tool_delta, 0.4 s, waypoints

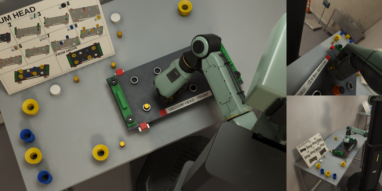R 101 1320 457, 0 100 0, -85 0 -52, 5, tips 20 37 148, 22 69 150, 8 54 76, -14 52 67. Base. Camera 2245, 1 94 33, 100 -1 0

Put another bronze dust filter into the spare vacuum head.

R500500501500500500501t500499500i500501500m500499501r500500500 B500500500
